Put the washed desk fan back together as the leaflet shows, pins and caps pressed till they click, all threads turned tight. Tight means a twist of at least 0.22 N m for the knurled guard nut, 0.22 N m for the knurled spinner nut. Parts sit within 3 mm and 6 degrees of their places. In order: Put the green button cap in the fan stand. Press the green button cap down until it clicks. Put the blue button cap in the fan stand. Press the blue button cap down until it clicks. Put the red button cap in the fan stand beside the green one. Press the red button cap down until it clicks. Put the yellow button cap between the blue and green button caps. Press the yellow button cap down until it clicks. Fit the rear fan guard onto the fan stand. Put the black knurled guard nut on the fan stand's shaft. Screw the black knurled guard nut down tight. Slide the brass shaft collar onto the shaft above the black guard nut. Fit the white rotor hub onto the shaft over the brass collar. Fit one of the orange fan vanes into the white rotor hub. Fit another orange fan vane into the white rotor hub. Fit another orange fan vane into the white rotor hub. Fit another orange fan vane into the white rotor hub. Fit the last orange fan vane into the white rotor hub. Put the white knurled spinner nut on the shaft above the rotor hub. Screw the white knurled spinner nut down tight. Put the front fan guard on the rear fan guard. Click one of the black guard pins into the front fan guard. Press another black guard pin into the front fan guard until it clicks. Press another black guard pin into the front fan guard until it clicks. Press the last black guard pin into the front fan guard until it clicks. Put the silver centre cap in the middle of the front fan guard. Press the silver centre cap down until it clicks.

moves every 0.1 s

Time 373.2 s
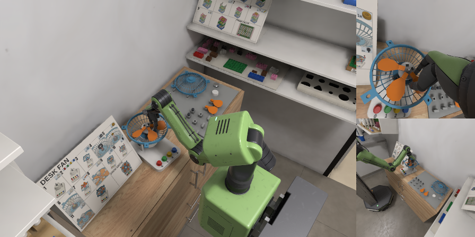C548 R475763482507598480454521587015t515526624i515568625m507543573r490540566e528755435

R505500490500499500500m499501501
R503500490500498500500
R502500491500497500500
R501500493500497500500
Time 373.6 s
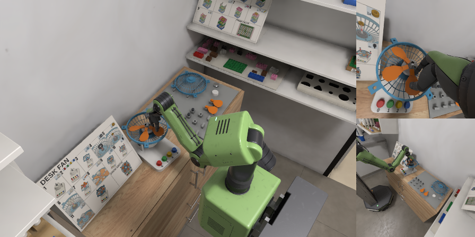C548 R476763479508598481452520585015t515526624i515568625m506544574r490540566e529758433

R500499495
R500496498500499500500
R500492500502499501500
R500488500503498502500
